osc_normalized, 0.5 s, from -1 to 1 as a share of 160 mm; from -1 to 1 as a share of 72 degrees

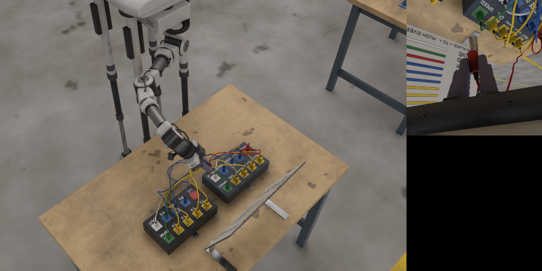R 825 -360 249, 42 44 -79, -78 62 -7, 14. Base. Camera 1512 -1082 1649, -45 45 -77, 70 72 1

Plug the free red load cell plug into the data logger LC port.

[-0.042, -0.285, -0.501, 0.028, 0.032, -0.059, 1.00, 0.000, 0.000, 0.000]
